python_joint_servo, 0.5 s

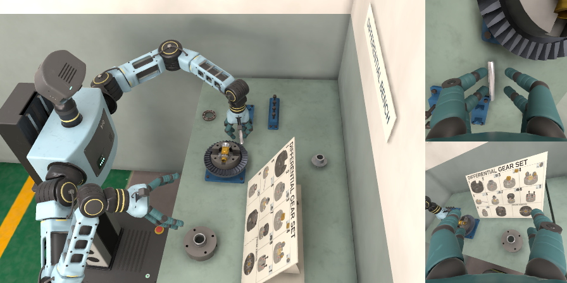R joints 23 63 22 141 -99 83 -44, 434 -247 312, 80 37 -48, 22 -92 -33, 112, tips 19 -66 131, 19 66 131, -19 66 131, -19 -66 131. L joints 100 42 -107 79 -81 82 -135, 553 252 53, -1 0 -100, -98 -18 0, 27, tips 19 22 131, 19 -22 131, -19 -22 131, -19 22 131. Torso joints 612. Base. Camera 698 -809 1223, -16 64 -75, 99 14 -8
right.servo_j([0.396, 1.098, 0.387, 2.459, -1.736, 1.457, -0.774])
right.gripper.move(0.112)
right.move_thumb(0.019, -0.066, 0.131)
right.move_index(0.019, 0.066, 0.131)
right.move_middle(-0.019, 0.066, 0.131)
right.move_ring(-0.019, -0.066, 0.131)
left.servo_j([1.753, 0.740, -1.863, 1.378, -1.407, 1.437, -2.351])
left.gripper.move(0.027)
left.move_thumb(0.019, 0.022, 0.131)
left.move_index(0.019, -0.022, 0.131)
left.move_middle(-0.019, -0.022, 0.131)
left.move_ring(-0.019, 0.022, 0.131)
torso.move(0.612)
base.move(0.000, 0.000, 0.000)

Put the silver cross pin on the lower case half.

left.servo_j([1.690, 0.716, -1.871, 1.317, -1.425, 1.373, -2.376])
left.gripper.move(0.021)
left.move_thumb(0.019, 0.019, 0.131)
left.move_index(0.019, -0.019, 0.131)
left.move_middle(-0.019, -0.019, 0.131)
left.move_ring(-0.019, 0.019, 0.131)
